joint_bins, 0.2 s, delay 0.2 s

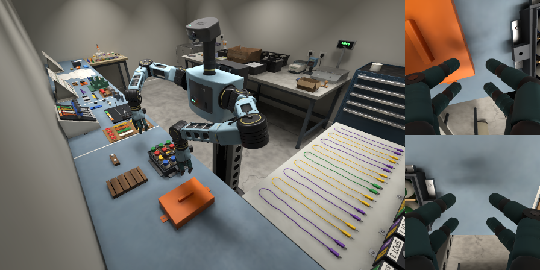R joints 112 70 -121 125 -90 78 -37, 385 -266 148, 0 0 -100, 1 -100 0, 41, tips 19 -29 131, 19 29 131, -19 28 131, -19 -28 131. L joints 104 56 -116 130 -93 73 -34, 359 175 130, -1 -1 -100, -28 -96 1, 32, tips 19 24 131, 19 -24 131, -19 -24 131, -19 24 131. Torso joints 717. Base. Camera 667 739 768, -49 -65 -57, -79 62 -3

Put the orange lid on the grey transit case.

128 128 128 128 128 128 128 93 128 128 128 128 128 128 128 128 128 128 128 128 122 133 127 115 126 124 123 73 128 128 128 128 128 128 128 128 128 128 128 128 128 128 128 128
